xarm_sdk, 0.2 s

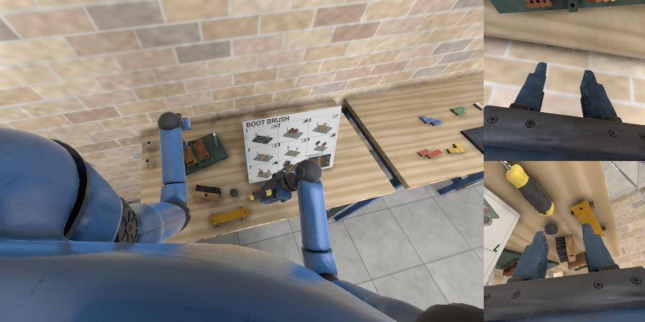R 378 10 131, -12 46 -88, -98 -20 3, 46. L 588 451 146, 56 26 -79, -43 90 -1, 46. Base. Head 17 59. Camera 95 20 839, 49 15 -86, 29 -96 0
right.set_servo_cartesian([378.1, 9.6, 131.3, 177.8, 28.4, -79.4])
right.set_gripper_position(420)
left.set_servo_cartesian([588.1, 451.1, 146.2, -179.2, 37.8, -153.8])
left.set_gripper_position(417)
base.move(0.0, 0.0, 0.0)
head.move(16.7, 59.4)

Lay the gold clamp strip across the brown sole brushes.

right.set_servo_cartesian([360.8, 26.7, 98.6, 178.4, 32.9, -66.6])
left.set_servo_cartesian([589.3, 453.4, 147.6, -180.0, 39.9, -154.9])
base.move(0.0, 0.1, 0.0)
